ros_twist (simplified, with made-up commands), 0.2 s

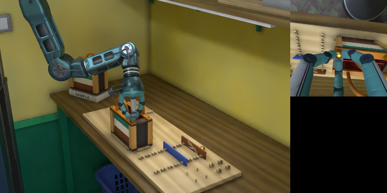R 432 -110 174, 0 0 -100, -2 100 0, 14, tips 0 -15 153, 13 8 152, -13 7 152. Base. Camera 332 -1420 813, 10 91 -39, 99 -12 -1

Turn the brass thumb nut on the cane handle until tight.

twist: {linear: {x: -0.001, y: 0.001, z: 0.007}, angular: {x: 0.02, y: -0.01, z: 2.14}}
gripper: {position: 0.013}
thumb: {thumb_x: 0.000, thumb_y: 0.000, thumb_z: 0.000}
index: {index_x: 0.000, index_y: 0.000, index_z: 0.000}
middle: {middle_x: 0.000, middle_y: 0.000, middle_z: 0.000}
cmd_vel: {linear: {x: 0.000, y: 0.000}, angular: {z: 0.00}}
